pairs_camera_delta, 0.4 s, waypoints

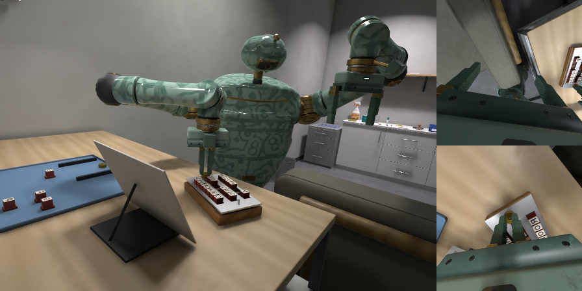R -37 70 705, -7 97 24, 98 2 19, 12. L 353 -68 648, -6 97 24, -98 -2 -20, 110. Base. Camera 301, 6 -97 -24

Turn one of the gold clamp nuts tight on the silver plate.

R: position x=+0 y=+4 z=+0 rotation rx=-2.9 ry=+44.9 rz=+11.3 | L: position x=+0 y=+0 z=+0 | base forward=+0 left=+0 turn_left=+0.0
